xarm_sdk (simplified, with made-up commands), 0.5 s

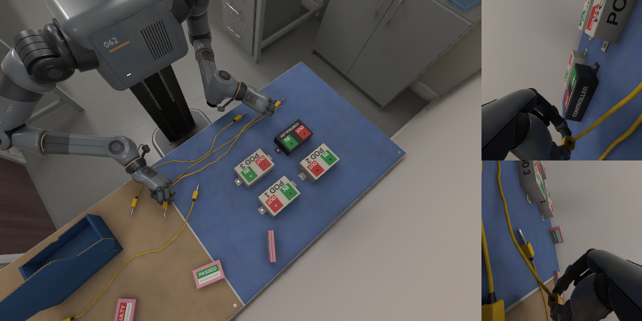R 464 -224 63, 59 -36 -72, 75 59 31, 2, tips 16 33 123, 25 58 125, 6 45 63, -13 42 57. L 405 289 62, 16 68 -72, -95 -10 -31, 1, tips 11 -32 122, 24 -55 124, 6 -44 63, -13 -42 57. Base. Camera 714 -88 800, -27 20 -94, 61 80 -1
right.set_servo_cartesian([464.5, -223.6, 63.2, 156.8, 38.0, 113.3])
right.set_gripper_position(21)
right.move_thumb(15.5, 32.6, 123.3)
right.move_index(24.5, 58.2, 124.6)
right.move_middle(5.6, 44.7, 63.3)
right.move_ring(-13.5, 42.0, 56.5)
left.set_servo_cartesian([405.4, 289.0, 62.4, -156.6, 38.6, -68.7])
left.set_gripper_position(6)
left.move_thumb(11.4, -32.1, 122.4)
left.move_index(24.2, -54.7, 123.9)
left.move_middle(5.6, -44.0, 63.4)
left.move_ring(-13.4, -41.7, 56.9)
base.move(0.0, 0.0, 0.0)

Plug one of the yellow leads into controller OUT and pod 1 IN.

right.set_servo_cartesian([504.8, -166.5, 99.2, 161.2, 21.2, 110.1])
right.set_gripper_position(0)
right.move_thumb(18.0, 44.5, 119.3)
right.move_index(23.5, 47.2, 120.1)
right.move_middle(5.6, 45.1, 63.0)
right.move_ring(-13.4, 42.4, 56.2)
left.set_servo_cartesian([424.2, 296.4, 93.1, -167.1, 23.6, -73.2])
left.set_gripper_position(0)
left.move_thumb(19.4, -55.4, 114.2)
left.move_index(22.2, -33.4, 113.3)
left.move_middle(5.6, -44.9, 62.8)
left.move_ring(-13.4, -42.6, 56.1)
